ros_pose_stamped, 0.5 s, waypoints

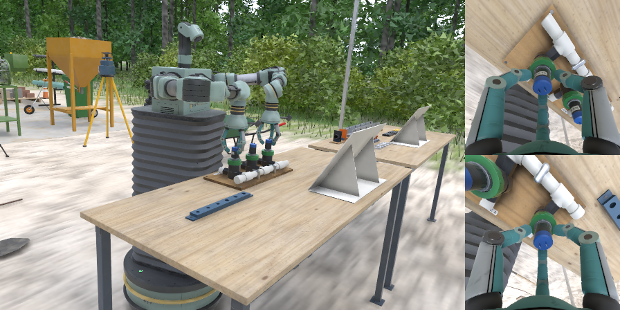R 376 -174 138, 0 -1 -100, -8 -100 1, 42, tips 0 -29 147, 25 14 146, -25 15 146. L 447 76 139, 0 0 -100, 89 -46 0, 42, tips 0 30 147, 25 -14 147, -25 -14 146. Base. Camera 922 -1572 484, -36 90 -24, 92 38 6
right_pose: {position: {x: 0.3764, y: -0.1744, z: 0.1379}, orientation: {x: 0.999, y: -0.038, z: 0.000, w: 0.003}}
right_gripper: {position: 0.0417}
right_thumb: {thumb_x: 0.0000, thumb_y: -0.0288, thumb_z: 0.1465}
right_index: {index_x: 0.0248, index_y: 0.0142, index_z: 0.1465}
right_middle: {middle_x: -0.0251, middle_y: 0.0148, middle_z: 0.1463}
left_pose: {position: {x: 0.4471, y: 0.0756, z: 0.1386}, orientation: {x: -0.855, y: -0.519, z: 0.000, w: 0.000}}
left_gripper: {position: 0.0424}
left_thumb: {thumb_x: 0.0000, thumb_y: 0.0295, thumb_z: 0.1467}
left_index: {index_x: 0.0253, index_y: -0.0145, index_z: 0.1466}
left_middle: {middle_x: -0.0252, middle_y: -0.0142, middle_z: 0.1463}
base: {forward: 0.0000, left: 0.0000, turn_left: 0.000}

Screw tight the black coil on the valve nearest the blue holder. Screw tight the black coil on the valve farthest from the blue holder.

right_pose: {position: {x: 0.3764, y: -0.1744, z: 0.1380}, orientation: {x: 0.825, y: 0.565, z: -0.003, w: 0.001}}
right_gripper: {position: 0.0416}
right_thumb: {thumb_x: 0.0000, thumb_y: -0.0285, thumb_z: 0.1461}
right_index: {index_x: 0.0246, index_y: 0.0141, index_z: 0.1460}
right_middle: {middle_x: -0.0243, middle_y: 0.0142, middle_z: 0.1459}
left_pose: {position: {x: 0.4463, y: 0.0763, z: 0.1384}, orientation: {x: -0.370, y: -0.929, z: 0.000, w: 0.001}}
left_gripper: {position: 0.0422}
left_thumb: {thumb_x: 0.0000, thumb_y: 0.0288, thumb_z: 0.1469}
left_index: {index_x: 0.0253, index_y: -0.0144, index_z: 0.1467}
left_middle: {middle_x: -0.0255, middle_y: -0.0143, middle_z: 0.1463}
base: {forward: -0.0001, left: 0.0000, turn_left: 0.000}
